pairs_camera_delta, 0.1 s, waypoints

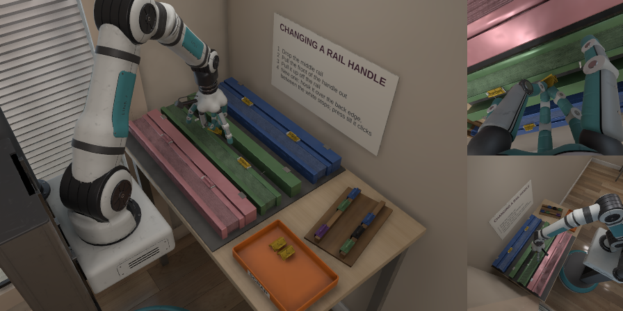R -64 -101 1387, 9 69 72, 61 -61 51, 0, tips 0 -7 146, 89 -29 145, 7 6 147, -4 6 148, -90 -29 145. Base. Camera 942, -3 -73 -68

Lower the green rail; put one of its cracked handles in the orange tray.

position x=+34 y=+45 z=-52 rotation rx=-1.6 ry=-7.5 rz=-7.0 grip=+36 thumb thumb_x=+2 thumb_y=+31 thumb_z=-27 index index_x=+1 index_y=+0 index_z=-1 middle middle_x=-18 middle_y=-25 middle_z=-26 ring ring_x=+18 ring_y=-33 ring_z=-33 little little_x=+0 little_y=+0 little_z=+0 | base forward=+0 left=+0 turn_left=+0.0
